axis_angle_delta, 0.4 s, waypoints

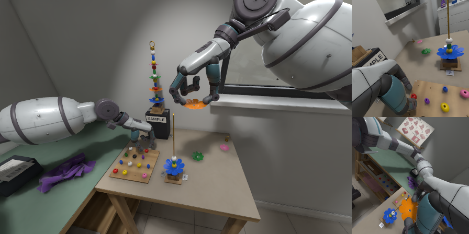R 592 17 1131, 1 1 -100, -26 97 0, 30, tips 23 24 138, 24 92 139, 9 56 79. L 670 240 847, -11 -9 -99, -64 76 0, 13, tips 21 -35 153, 23 -82 155, 9 -55 93. Base. Head 10 30. Camera 263 15 1270, 85 15 -50, 17 -99 0

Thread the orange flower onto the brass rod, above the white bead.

right position: -2.4 5.7 -0.3; rotation: 0.21 0.85 0.49 0.2; gripper: 1.5; thumb: 0.1 0.6 -0.1; index: 0.1 -0.6 -0.1; middle: 0.0 -0.1 0.1
left position: 0.0 0.0 0.0; gripper: 1.3; thumb: 0.0 0.0 0.0; index: 0.0 0.0 0.0; middle: 0.0 0.0 -0.1
base: 0.0 0.0 0.0
